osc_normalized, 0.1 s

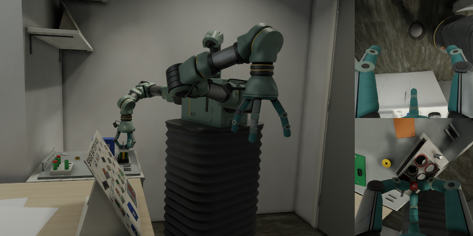R 257 -412 90, 0 -1 -100, -97 25 0, 19, tips 0 -18 132, 15 8 132, -16 9 132. L 330 500 334, 0 0 -100, 0 -100 0, 142, tips 0 82 147, 71 -41 147, -71 -41 147. Base. Camera 971 996 470, -59 -79 -13, -80 60 3

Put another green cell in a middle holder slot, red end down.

[0.012, 0.001, 0.039, 0.002, 0.005, 0.008, 0.69, 0.000, -0.008, -0.001, 0.008, 0.005, -0.001, -0.006, 0.006, -0.001, 0.000, 0.000, 0.000, 0.000, 0.000, 0.000, -1.00, 0.000, 0.000, 0.000, 0.000, 0.000, 0.000, 0.000, 0.000, 0.000, 0.000, 0.000, 0.000]
